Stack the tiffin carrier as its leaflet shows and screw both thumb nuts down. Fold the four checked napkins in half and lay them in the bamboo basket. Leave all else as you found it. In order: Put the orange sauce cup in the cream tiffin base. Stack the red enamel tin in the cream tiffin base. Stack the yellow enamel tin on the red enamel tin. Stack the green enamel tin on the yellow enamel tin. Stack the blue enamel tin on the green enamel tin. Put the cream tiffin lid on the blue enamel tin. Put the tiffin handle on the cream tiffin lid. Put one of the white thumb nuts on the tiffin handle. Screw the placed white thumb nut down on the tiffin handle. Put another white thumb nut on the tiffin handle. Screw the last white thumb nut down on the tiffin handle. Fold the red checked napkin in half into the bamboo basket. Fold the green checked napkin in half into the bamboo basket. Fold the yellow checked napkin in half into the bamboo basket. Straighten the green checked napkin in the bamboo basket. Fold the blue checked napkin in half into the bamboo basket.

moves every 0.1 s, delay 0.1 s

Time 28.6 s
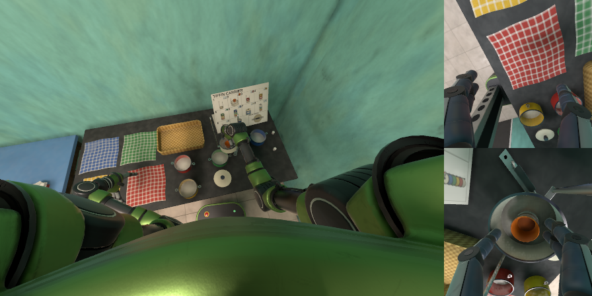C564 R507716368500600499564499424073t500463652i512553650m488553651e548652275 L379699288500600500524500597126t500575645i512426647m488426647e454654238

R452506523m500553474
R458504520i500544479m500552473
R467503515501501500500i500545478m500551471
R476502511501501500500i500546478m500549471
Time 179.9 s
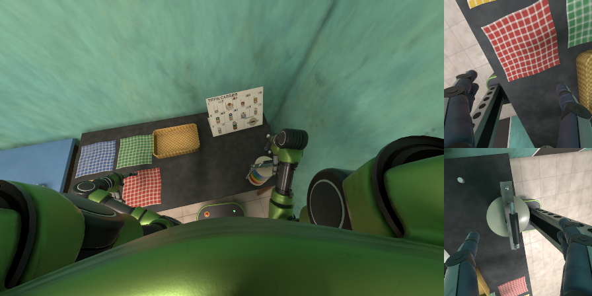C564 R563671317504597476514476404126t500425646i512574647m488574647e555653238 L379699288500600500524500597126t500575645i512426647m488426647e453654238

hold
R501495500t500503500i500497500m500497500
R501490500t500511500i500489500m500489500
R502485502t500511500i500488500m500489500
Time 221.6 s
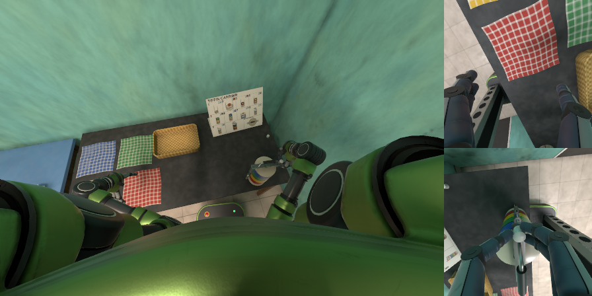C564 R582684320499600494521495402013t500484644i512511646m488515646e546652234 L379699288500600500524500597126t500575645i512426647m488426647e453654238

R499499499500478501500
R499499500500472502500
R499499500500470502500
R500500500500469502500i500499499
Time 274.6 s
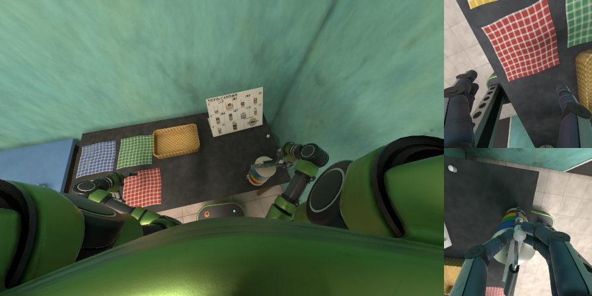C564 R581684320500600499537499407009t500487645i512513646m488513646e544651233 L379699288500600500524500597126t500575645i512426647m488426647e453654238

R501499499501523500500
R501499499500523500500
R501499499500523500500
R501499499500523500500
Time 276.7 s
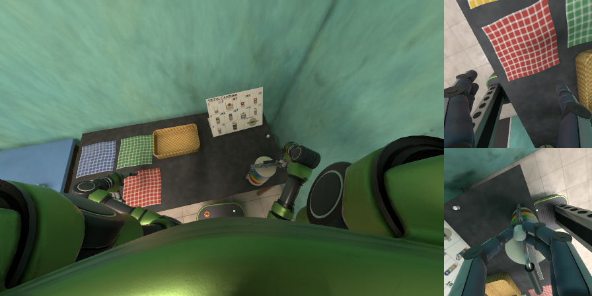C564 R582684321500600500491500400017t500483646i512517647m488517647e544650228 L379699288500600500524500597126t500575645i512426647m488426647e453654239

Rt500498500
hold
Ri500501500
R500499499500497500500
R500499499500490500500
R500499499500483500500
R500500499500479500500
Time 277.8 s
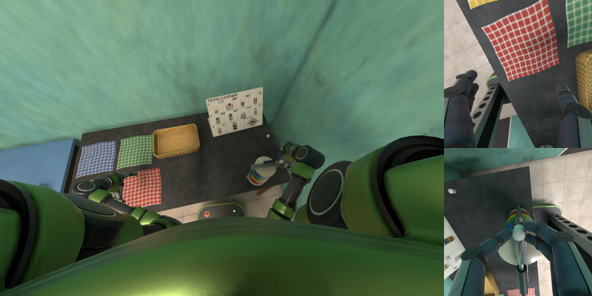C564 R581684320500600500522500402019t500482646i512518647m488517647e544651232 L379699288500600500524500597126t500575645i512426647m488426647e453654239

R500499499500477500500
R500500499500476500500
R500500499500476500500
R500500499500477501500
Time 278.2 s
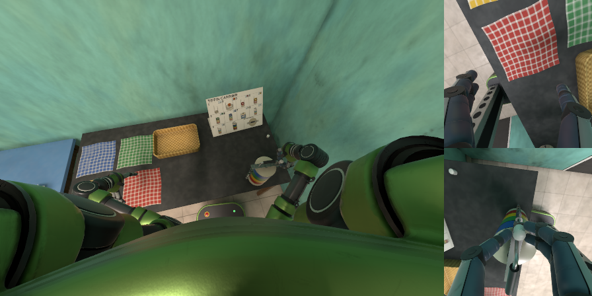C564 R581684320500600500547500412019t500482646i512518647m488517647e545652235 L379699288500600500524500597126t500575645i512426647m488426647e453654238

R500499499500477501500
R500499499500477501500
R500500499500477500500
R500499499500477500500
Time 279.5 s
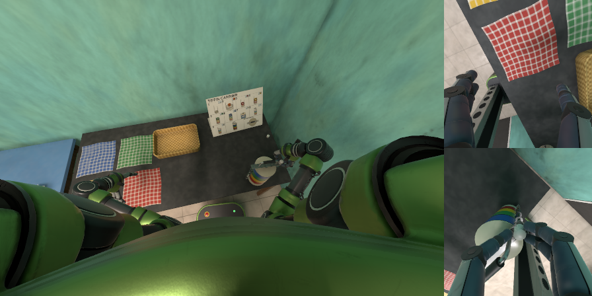C564 R581684320500600500582500443015t500484646i512516647m488515647e549654242 L379699288500600500524500597126t500575645i512426647m488426647e453654238

Rt500502499i500498499m500498499
Rt500506497i500496498m500496498
Rt500510496i500493497m500493497
Rt500511496i500492497m500492497
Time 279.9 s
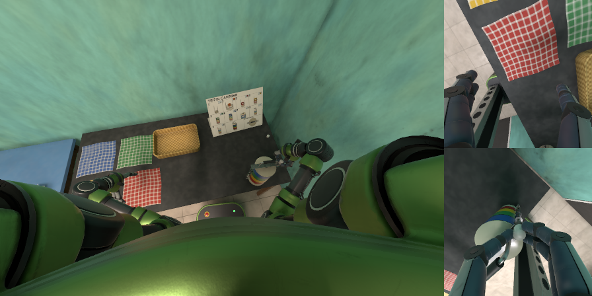C564 R581684320500600500582500443011t500486645i512514646m488514646e549653242 L379699288500600500524500597126t500575645i512426647m488426647e453654238

Ri500492497m500492497
Rt500510496
hold
R501500499500503500500i500492497
R501500499500510500500
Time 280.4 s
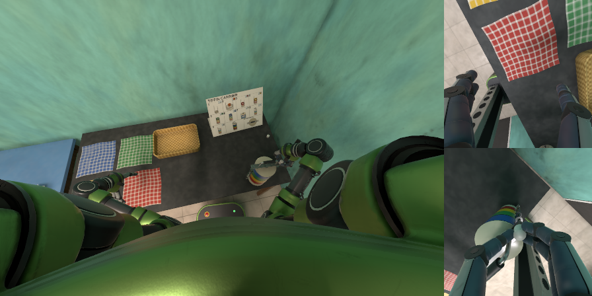C564 R581684320500600500582500443010t500486645i512514646m488513646e549653242 L379699288500600500524500597126t500575645i512426647m488426647e453654238

R501500499500517500500
R501500499500521500500t500506497i500495498m500495498
R501500499500523500500
R501500499500523500500
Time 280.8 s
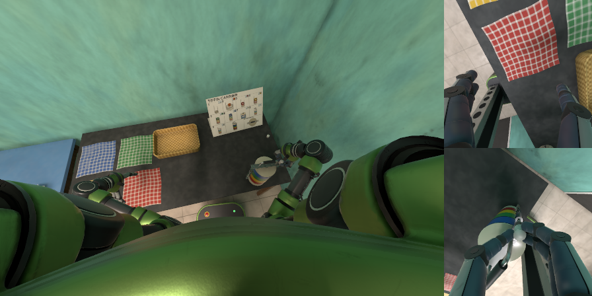C564 R581684320500600500570500429010t500486645i512514646m488513646e547653239 L379699288500600500524500597126t500575645i512426647m488426647e454654238

R501499499501523500500t500507498
R501499500501523500500
R501499500501523500500
R501500499500523500500
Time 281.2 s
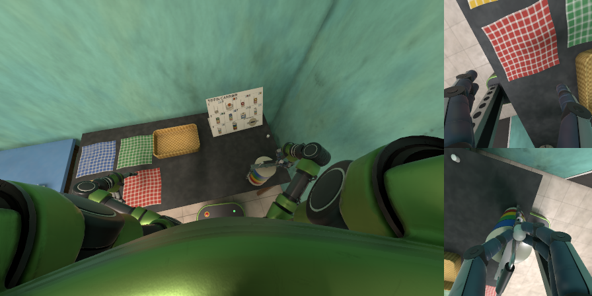C564 R581684320500600500549500413010t500486645i512514646m488513646e545652235 L379699288500600500524500597126t500575645i512426647m488426647e453654238

R501500499500523500500
R501500499500524500500
R501499499501523500500
R501499499501523500500
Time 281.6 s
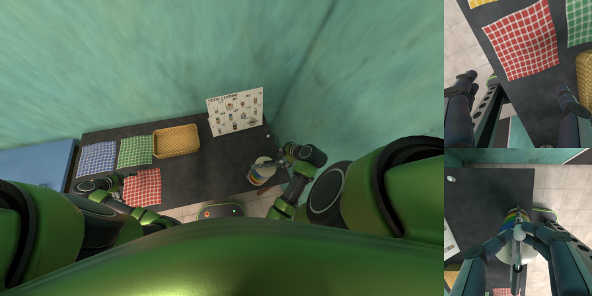C564 R581684320500600500525500403010t500486645i512514646m488513646e544651231 L379699288500600500524500597126t500575645i512426647m488426647e454654238

R501499499500523500500
R502500499500523500500
R502500500500520500500
R501500499501513499500
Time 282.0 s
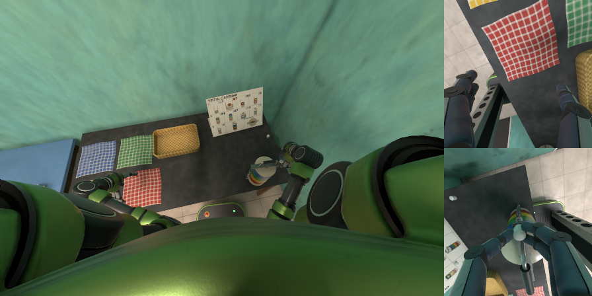C564 R582684320499600500499500400010t500486645i512514646m488513646e544650228 L379699288500600500524500597126t500575645i512426647m488426647e453654238

hold
hold
R501499499500501500500
hold
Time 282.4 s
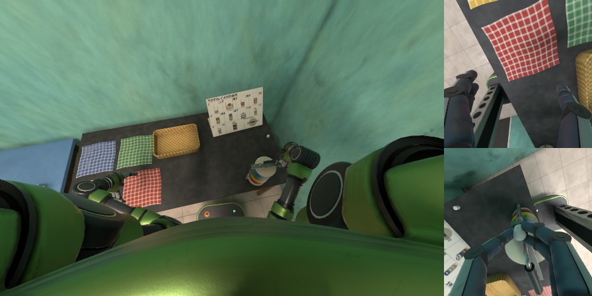C564 R582684320500600501490501400010t500486645i512514646m488513646e544650227 L379699288500600500524500597126t500575645i512426647m488426647e454654239

hold
Rt500506498i500496499m500496499
Rt500502500i500498500m500499500
Rt500499500i500501500m500501500
R501500499t500498500i500502500m500502500
Rt500497500i500503500m500502500
hold
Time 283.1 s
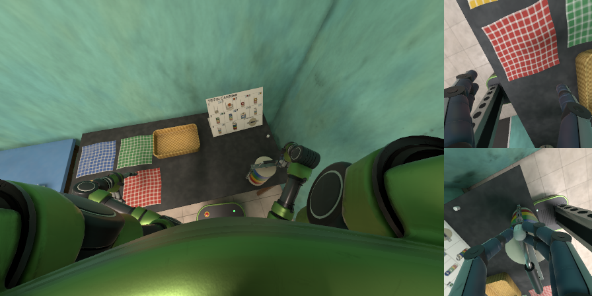C564 R582684320500600500490500400014t500484645i512515646m488515646e544650227 L379699288500600500524500597126t500575645i512426647m488426647e454654239

Ri500500499
Rm500501499
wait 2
R500500499500499500500
R500500499500493500500
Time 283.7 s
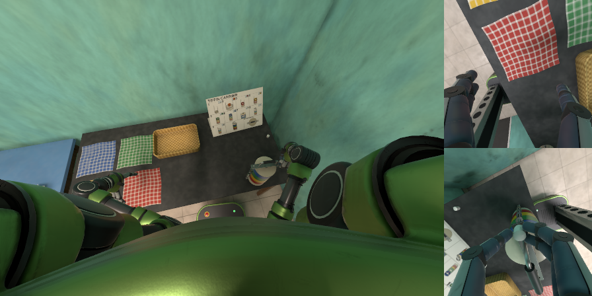C564 R582684320500600500490500400017t500482646i512516646m488516646e544650227 L379699288500600500524500597126t500575645i512426647m488426647e453654239

R500500499500486500500
R500499499500481500500i500501501m500500501
R500499500500478500500t500499500m500501501
R500499500500477500500i500501501
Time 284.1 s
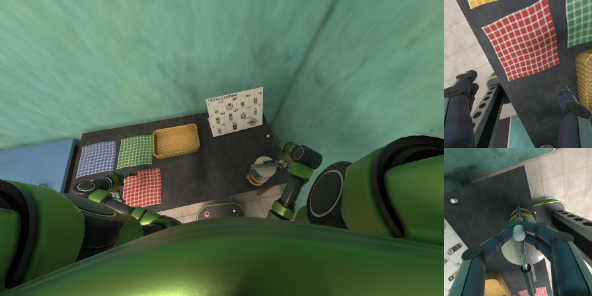C564 R582684320500600500508500400018t500482646i512517646m488517646e544650229 L379699288500600500524500597126t500575645i512426647m488426647e453654239

R500500500500476500500
R500500499500476501500
R500500499500476501500
R500499499500477500500
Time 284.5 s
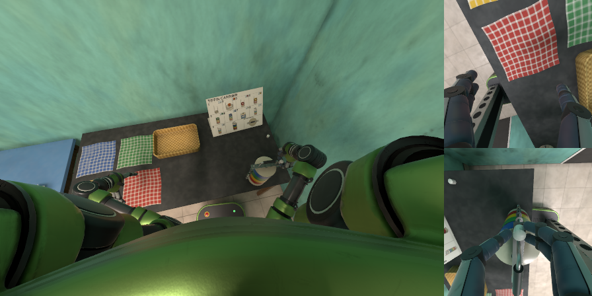C564 R581684320500600500535500406019t500482646i512517647m488517647e544651233 L379699288500600500524500597126t500575645i512426647m488426647e453654238

R500499499500477500500
R500500499500477500500
R500500499500477500500
R500499499500477500500
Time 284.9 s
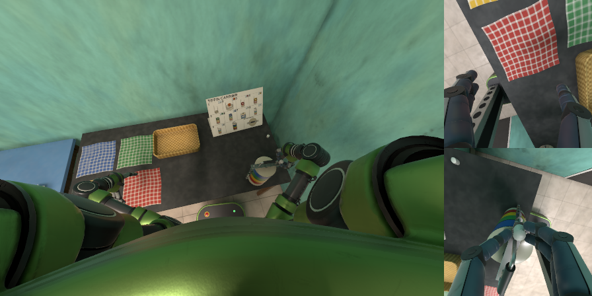C564 R581684320501600500558500419019t500482646i512517647m488517647e546652237 L379699288500600500524500597126t500575645i512426647m488426647e453654238

R500499499500477501500
R500499499500476501500
R500500499500477500500
R500500498499483500500
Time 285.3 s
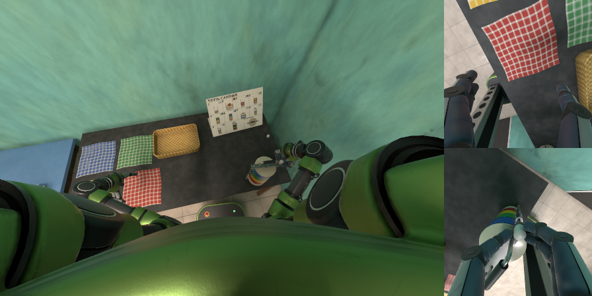C564 R581684320500600501577500437019t500481646i512517647m488517647e548653241 L379699288500600500524500597126t500575645i512426647m488426647e453654238

hold
hold
hold
hold
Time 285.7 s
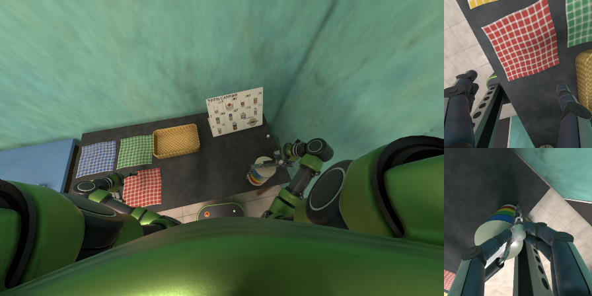C564 R581684320500600500582500443019t500481646i512517647m488517647e549654242 L379699288500600500524500597126t500575645i512426647m488426647e453654238

Rt500504500i500496500m500497500
Rt500505500i500495500m500495500
Rt500505500i500495500
Rt500501500i500500499m500495500
Rt500503499i500497499m500498500
Rt500507497i500494498m500496498
Rt500511495i500491497m500494497
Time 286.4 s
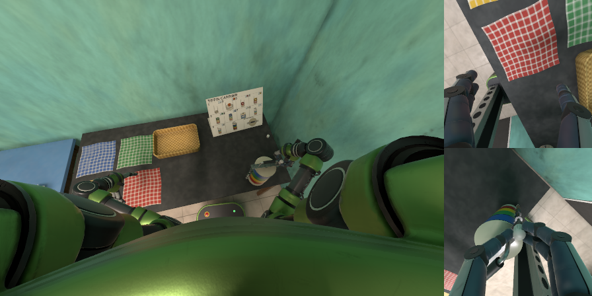C564 R581684320500600500582500443011t500486645i512514647m488513646e549654242 L379699288500600500524500597126t500575645i512426647m488426647e453654238

Rt500508497i500493498m500495498
Rt500508497i500493498m500495498
hold
Ri500492497
hold
R501500499501501500500
R501500500501507500500m500494498
R501500500500514500500t500509497
R501500500500519500500
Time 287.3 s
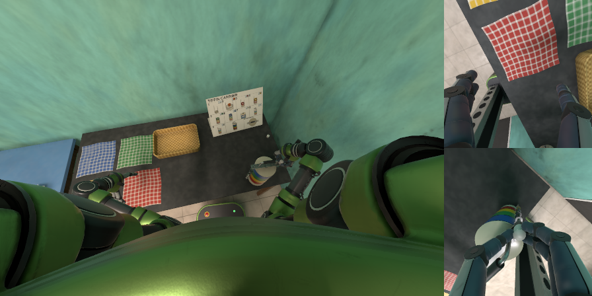C564 R581684320500600500578500438011t500486645i512514647m488513646e548653241 L379699288500600500524500597126t500575645i512426647m488426647e453654238

R501500500500522500500
R501500500501523500500
R501500500501523500500
R501500499501523500500
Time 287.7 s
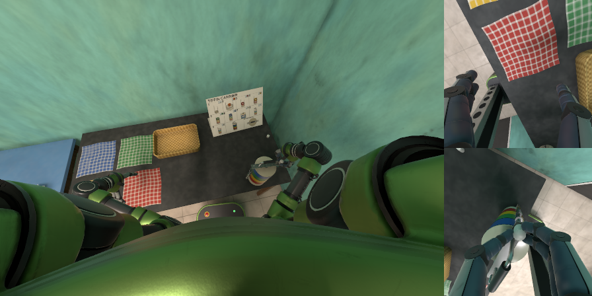C564 R581684320500600500560500420011t500486645i512514647m488513646e546653238 L379699288500600500524500597126t500575645i512426647m488426647e454654239

R501500500500523500500i500492497
R501500500500523500500
R501500500500523500500m500493497
R502500499501524500500t500509496i500491497
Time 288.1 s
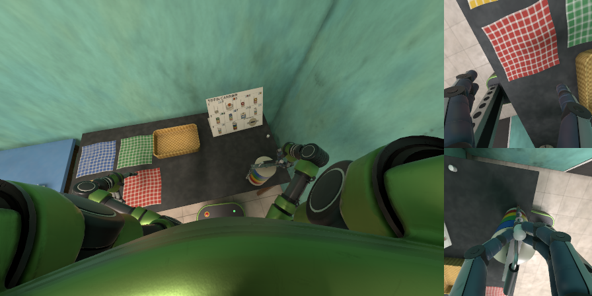C564 R581684320500600500538500407011t500486645i512514647m488513646e545652234 L379699288500600500524500597126t500575645i512426647m488426647e454654239

R501500499501524500500
R502499499500523500500
R502499500500523500500
R501500500500523500500
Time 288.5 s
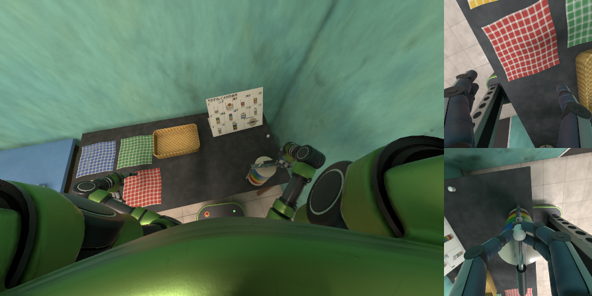C564 R582684320500600500512500401010t500486645i512514647m488512646e544651230 L379699288500600500524500597126t500575645i512426647m488426647e454654239

R501500500501523500500
R501499499501517499500
hold
hold
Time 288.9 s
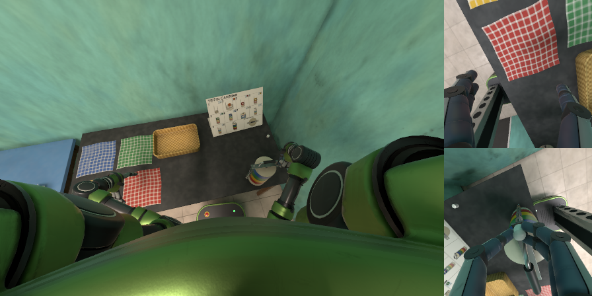C564 R582684321500600500491500400010t500486645i512514647m488513646e544650227 L379699288500600500524500597126t500575645i512426647m488426647e454654239

R501500499500501500500
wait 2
Rt500505499i500495499m500496499
Rt500501500i500499500m500499500
Rt500499500i500501500m500501500
Rt500498500i500503500m500503500
R501500500t500498499
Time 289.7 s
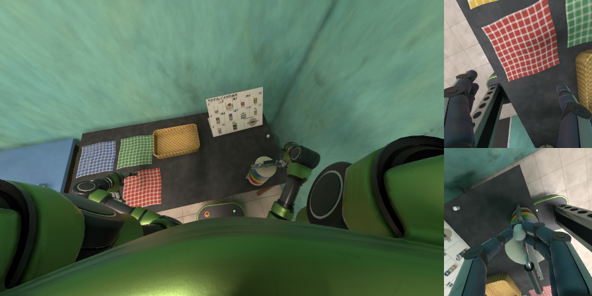C564 R582684320500600500490500400015t500484646i512516647m488515646e544650227 L379699288500600500524500597126t500575645i512426647m488426647e454654239

hold
hold
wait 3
R501500499500496500500
R500500499500490500500
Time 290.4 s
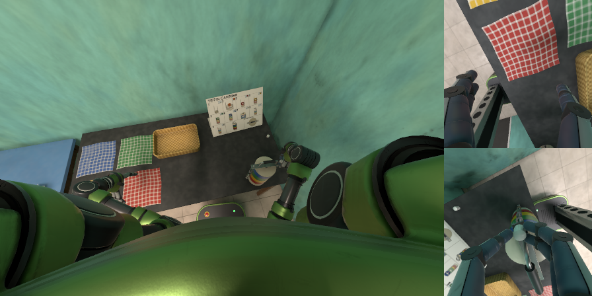C564 R582684321500600500491500400017t500483645i512517647m488516647e544650228 L379699288500600500524500597126t500575645i512426647m488426647e453654239

R500500499500483500500
R500499499500479500500
R500499499500477500500t500499501m500501500
R500499499500477500500
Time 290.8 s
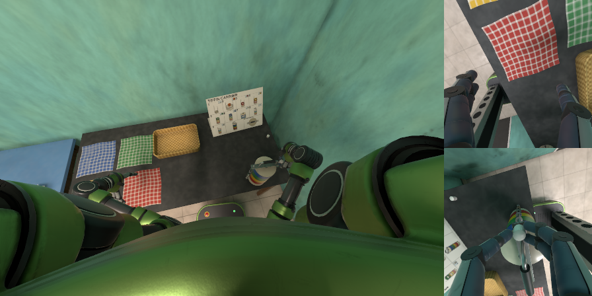C564 R582684320500600500512500401017t500482645i512517647m488516646e544651230 L379699288500600500524500597126t500575645i512426647m488426647e453654239

R500500500500477500500
R500500500500477500500m500501500
R500500499500476501500
R500499499500476501500
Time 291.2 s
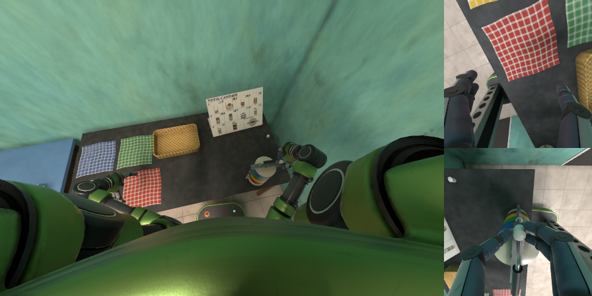C564 R581684320501600500537500407019t500482646i512517647m488517647e544652233 L379699288500600500524500597126t500575645i512426647m488426647e453654238

R500499499500476501500
R500499499500477500500
R500499499500477500500
R500500499500477500500
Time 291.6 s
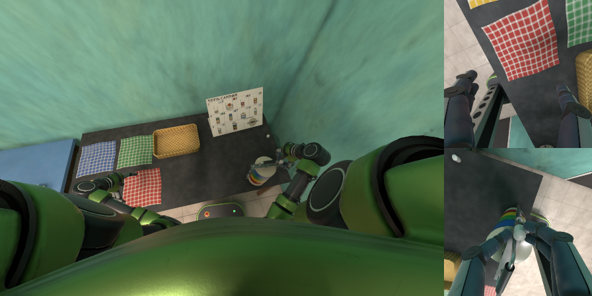C564 R581684320500600500561500421019t500482646i512517647m488517647e546653237 L379699288500600500524500597126t500575645i512426647m488426647e453654238

R500500499500477500500
R500500499500477500500
R500500498500480501500
R500500499500487501500
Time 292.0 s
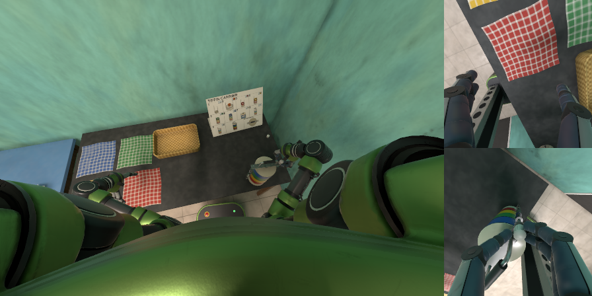C564 R581684320500600500579500439019t500482646i512517647m488517647e548653241 L379699288500600500524500597126t500575645i512426647m488426647e453654238

R500499499
hold
hold
hold
Rt500506500i500494500m500495500
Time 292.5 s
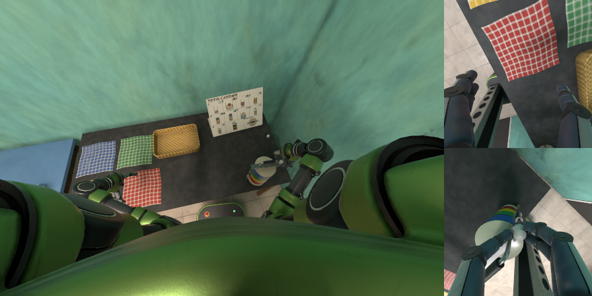C564 R581684320500600500582500443019t500482646i512517647m488517647e549654242 L379699288500600500524500597126t500575645i512426647m488426647e453654238

hold
Rt500506500i500494500m500495500
Rt500501500i500499499m500498500
Rt500505498i500495498m500497499
Rt500509496i500492497m500494498
Rt500512495i500489496m500492497
Rt500509496i500491497m500493497
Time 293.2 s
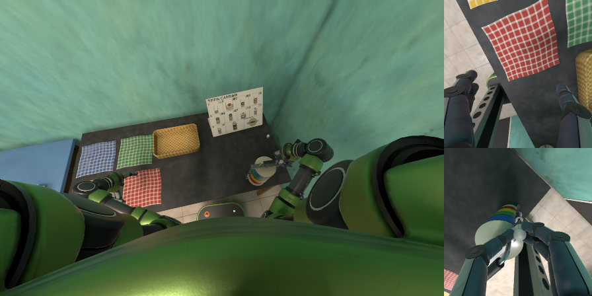C564 R581684320500600500582500443010t500487645i512514647m488513647e549653242 L379699288500600500524500597126t500575645i512426647m488426647e453654238

Rt500507497i500493497m500495498
hold
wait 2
R501500499500503500500
R501500499500510500500
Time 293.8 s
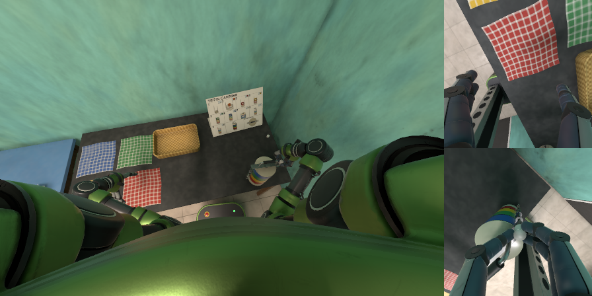C564 R581684320500600500582500443010t500487645i512514647m488513646e549653242 L379699288500600500524500597126t500575645i512426647m488426647e453654238

R501500499500517500500
R501499499500521500500
R501499500500523500500
R501500500500523500500
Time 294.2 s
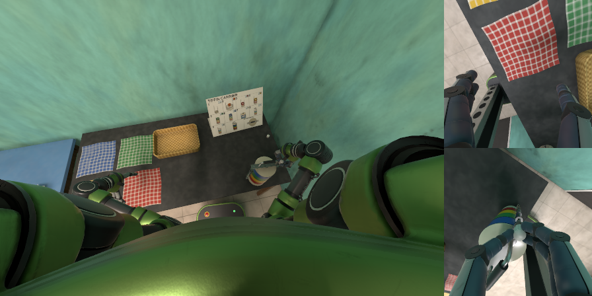C564 R581684320500600500568500427010t500487645i512513647m488513646e547653239 L379699288500600500524500597126t500575645i512426647m488426647e454654238

R501500499500523500500
R501499499501523500500
R501499499501524500500
R501499499501523499500
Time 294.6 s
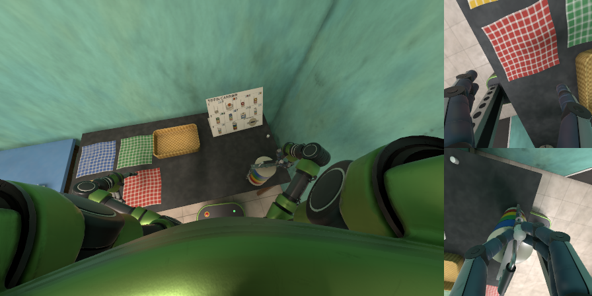C564 R581684320499600500546500411010t500487645i512513647m488513646e545652235 L379699288500600500524500597126t500575645i512426647m488426647e454654238

R501499499500523499500
R501499499500523500500
R501499499500523500500
R501499499501524500500
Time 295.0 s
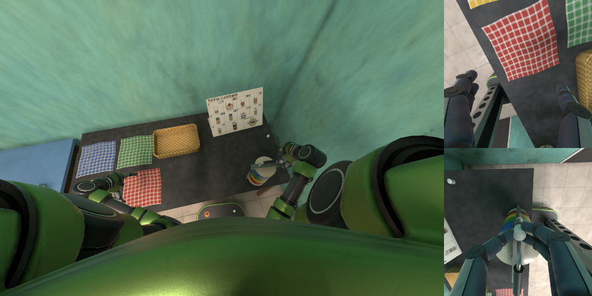C564 R581684320500600500522500402010t500487645i512513647m488513646e544651231 L379699288500600500524500597126t500575645i512426647m488426647e453654238

R501499499501524500500
R501499499501523500500
R501499500500520500500
hold
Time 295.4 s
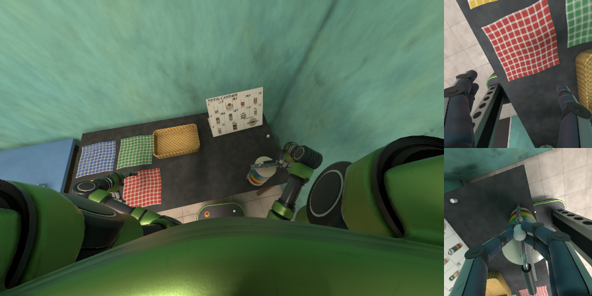C564 R582684320500600500496500400010t500487645i512513647m488513646e544650228 L379699288500600500524500597126t500575645i512426647m488426647e453654238

hold
hold
hold
hold
Rt500504498i500496499m500497499
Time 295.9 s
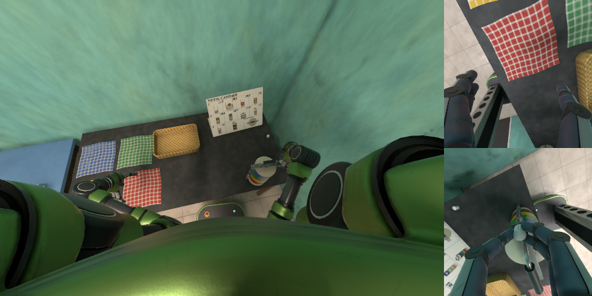C564 R582684321500600500491500400011t500486646i512514647m488514647e545650228 L379699288500600500524500597126t500575645i512426647m488426647e453654238

Rt500501500i500499500m500499500
Rt500499500i500501500m500501500
R501500499t500497500i500503500m500503500
Rt500496500i500503500m500504500
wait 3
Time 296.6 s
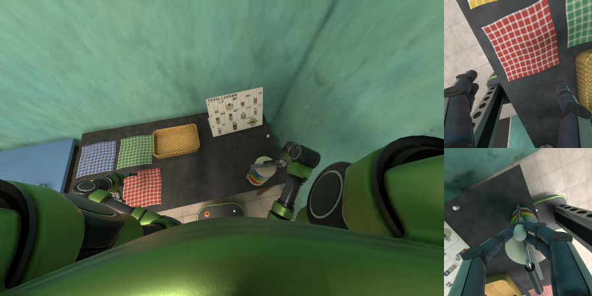C564 R582684321500600500491500400019t500482646i512517647m488518647e544650228 L379699288500600500524500597126t500575645i512426647m488426647e453654238

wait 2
R500500499500497500500
R500499499500490500500i500500499
R500499499500483500500
R500499499501479500500
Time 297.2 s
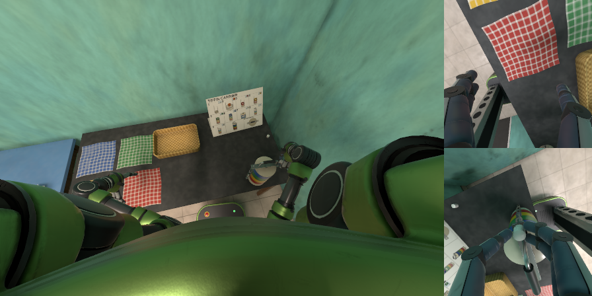C564 R582684320500600500499500400019t500482646i512517647m488518647e544650229 L379699288500600500524500597126t500575645i512426647m488426647e453654239

R500500499500477500500
R500500500500477500500
R500500500500477500500
R500499499500477500500
